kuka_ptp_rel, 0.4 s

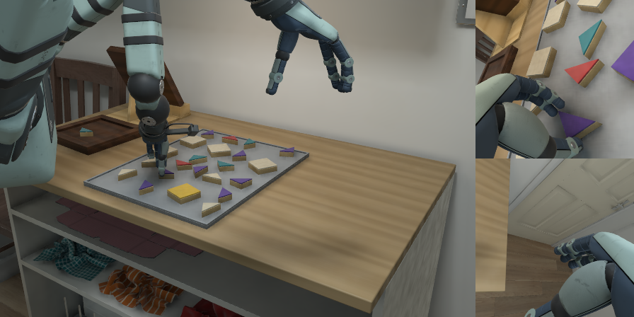R joints 157 46 55 108 72 -16 -31, 481 -252 336, 0 0 -100, 100 0 0, 81, tips 13 -10 103, 18 89 104, 3 90 105, -11 90 102. L joints 130 -11 26 134 48 -9 107, 342 227 32, 0 1 -100, -12 -99 -1, 36, tips 12 -15 105, 20 -64 105, 6 -64 105, -8 -34 55. Torso joints 686. Base. Camera 196 -854 499, 28 88 -38, 96 -30 0

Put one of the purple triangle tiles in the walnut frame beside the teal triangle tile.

L: PTP_REL {A1 -0.86, A2 -0.11, A3 -0.24, A4 -0.34, A5 0.12, A6 0.49, A7 0.19}
L: GRIP(33.5)
L: SET_thumb({thumb_x 0.1, thumb_y 0.8, thumb_z -0.6})
L: SET_index({index_x -0.1, index_y 1.5, index_z 0.1})
L: SET_middle({middle_x -0.2, middle_y 1.1, middle_z 0.0})
L: SET_ring({ring_x 0.0, ring_y 0.0, ring_z 0.9})
